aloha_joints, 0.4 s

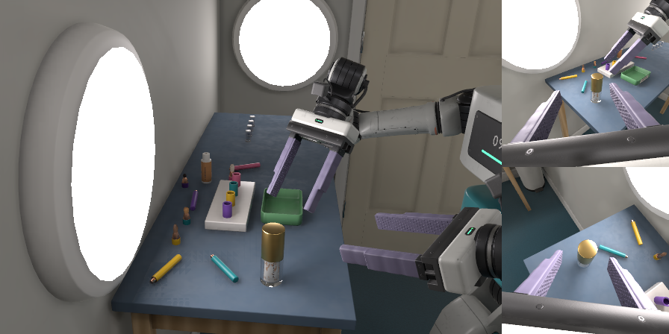R joints 72 26 -47 110 -116 97 28, 521 -42 172, 45 37 -81, 64 -77 0, 80. L joints 10 66 9 131 -80 51 -6, 456 185 220, 58 -75 -32, -75 -64 14, 85. Torso joints 228. Base. Camera 703 761 590, -12 -91 -40, -99 12 2
[0.181, 1.147, 0.164, 2.278, -1.402, 0.890, -0.109, 0.66, 1.260, 0.453, -0.814, 1.913, -2.019, 1.697, 0.484, 0.63, 0.228, 0.000, 0.000, 0.000]

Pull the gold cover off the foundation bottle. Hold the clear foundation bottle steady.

[0.494, 0.953, -0.322, 2.115, -1.535, 0.901, -0.307, 0.66, 1.330, 0.374, -0.908, 1.819, -2.051, 1.763, 0.627, 0.63, 0.227, 0.000, 0.000, 0.000]
